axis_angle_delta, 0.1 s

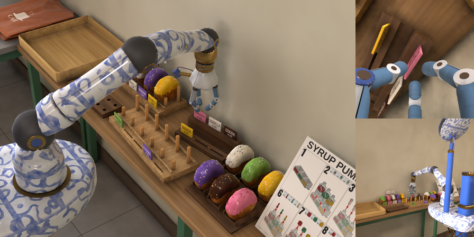R 645 12 102, 0 1 -100, 98 17 0, 23, tips 0 -20 147, 17 10 146, -17 10 147. Base. Camera -319 -1092 1170, 49 62 -61, 80 -60 3

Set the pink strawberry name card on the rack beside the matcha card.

position: 0.0 0.0 -0.3; gripper: 2.4; thumb: 0.0 -0.1 0.0; index: -0.1 -0.1 0.0; middle: 0.1 0.0 0.0
base: 0.0 0.0 0.0
